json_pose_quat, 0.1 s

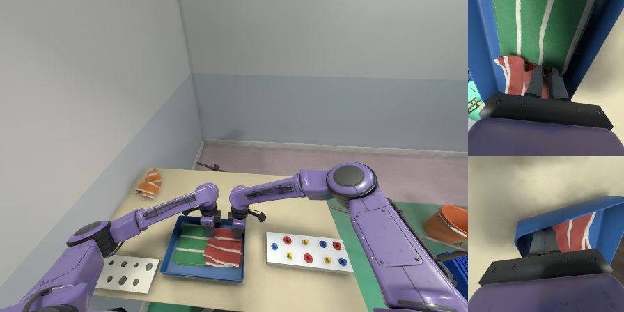R 379 -2 832, -29 1 -96, -96 4 29, 4. L 381 116 833, -30 -3 -95, 95 -3 -30, 18. Base. Head 3 44. Camera 132 4 1536, 72 4 -70, 5 -100 0
{"right": {"position": [0.379, -0.002, 0.832], "rotation": [0.103, 0.686, -0.713, -0.105], "gripper": 0.004}, "left": {"position": [0.381, 0.116, 0.833], "rotation": [0.098, -0.706, -0.691, 0.119], "gripper": 0.018}, "base": [0.000, 0.000, 0.000], "head": [0.053, 0.769]}

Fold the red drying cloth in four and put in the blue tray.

{"right": {"position": [0.379, -0.002, 0.831], "gripper": 0.005}, "left": {"position": [0.384, 0.116, 0.839], "rotation": [0.097, -0.707, -0.690, 0.118]}, "base": [0.000, 0.000, -0.001]}
